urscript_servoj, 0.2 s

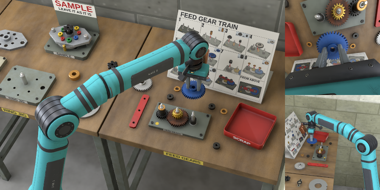R joints 37 14 79 0 87 -38, 649 -449 131, -1 0 -100, -1 100 0, 31. Camera -524 -809 1565, 57 29 -77, 36 -93 -8
servoj([0.6502, 0.2435, 1.3867, -0.0044, 1.5138, -0.6626])
rq_move(182)

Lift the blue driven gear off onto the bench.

servoj([0.6065, 0.2874, 1.3921, 0.0016, 1.4584, -0.6191])
rq_move(205)
